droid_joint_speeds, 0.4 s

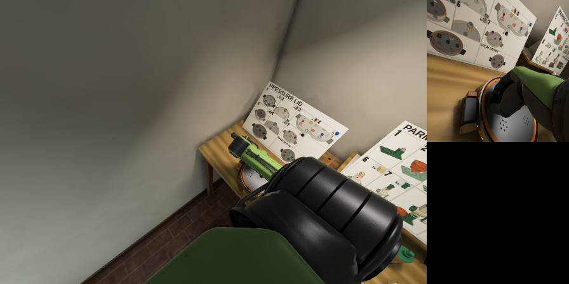R joints -12 33 105 -112 120, 285 -430 83, 0 -1 -100, -47 -88 1, 19, tips 15 29 124, 24 63 125, 7 63 125, -10 43 56. Torso joints 880. Base. Head -37 54. Camera 108 -44 785, 46 -35 -81, -61 -80 0

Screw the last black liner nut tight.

[-0.17, 0.09, 0.13, 0.26, -0.26, 0.78, -0.008, -0.037, 0.010, 0.004, 0.023, 0.007, 0.001, 0.021, 0.007, 0.000, 0.000, 0.000, 0.000, 0.000, 0.000, 0.000, 0.00, 0.00]
